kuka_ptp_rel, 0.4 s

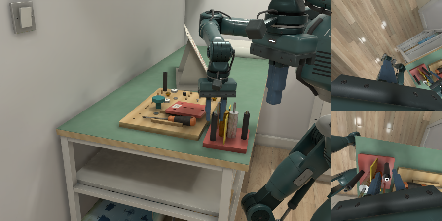R joints 94 29 -99 113 -90 82 -1, 383 -66 900, 0 0 -100, 100 -9 0, 32. L joints 129 63 -104 108 -67 105 64, 389 306 1104, 0 0 -100, 32 -95 0, 0. Torso joints 356. Base. Camera 673 837 1310, -13 -91 -39, -99 14 1

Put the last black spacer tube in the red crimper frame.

R: PTP_REL {A1 3.97, A2 0.42, A3 1.69, A4 0.14, A5 4.59, A6 2.03, A7 -0.65}
L: PTP_REL {A1 0.06, A2 -0.03, A3 0.04, A4 -0.03, A5 0.05, A6 0.07, A7 0.02}
L: GRIP(0.3)
